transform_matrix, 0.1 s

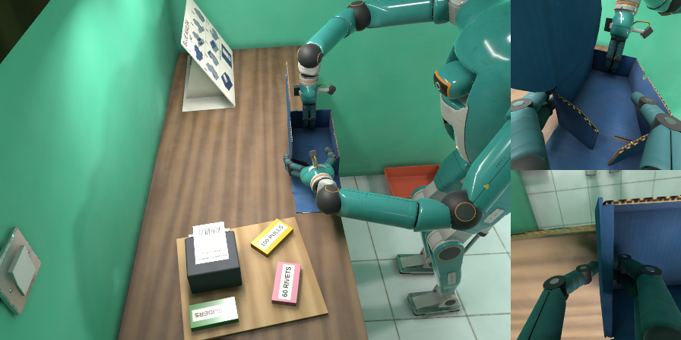R 538 -113 32, 0 1 -100, 5 100 1, 4, tips 0 -2 142, 12 18 145, -12 19 145. L 564 95 60, 12 -97 -21, -98 -15 11, 103, tips 0 61 146, 12 -60 147, -12 -59 147. Base. Camera 694 1060 907, 2 -73 -68, -100 3 -6
right matrix: -0.999 0.045 -0.003 0.538 0.045 0.999 0.013 -0.113 0.003 0.013 -1.000 0.032; gripper: 0.004; thumb: 0.000 -0.002 0.142; index: 0.012 0.018 0.145; middle: -0.012 0.019 0.145
left matrix: 0.136 -0.983 0.120 0.564 -0.198 -0.145 -0.969 0.095 0.971 0.108 -0.214 0.060; gripper: 0.103; thumb: 0.000 0.061 0.146; index: 0.012 -0.060 0.147; middle: -0.012 -0.059 0.147
base: 0.000 0.000 0.000

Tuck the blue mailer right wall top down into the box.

right matrix: -0.999 0.040 -0.003 0.538 0.040 0.999 -0.016 -0.109 0.003 -0.016 -1.000 0.031; gripper: 0.000; thumb: 0.000 0.013 0.133; index: 0.012 0.008 0.141; middle: -0.012 0.008 0.141
left matrix: 0.117 -0.985 0.127 0.563 -0.192 -0.148 -0.970 0.095 0.974 0.089 -0.206 0.052; gripper: 0.100; thumb: 0.000 0.059 0.146; middle: -0.012 -0.056 0.147
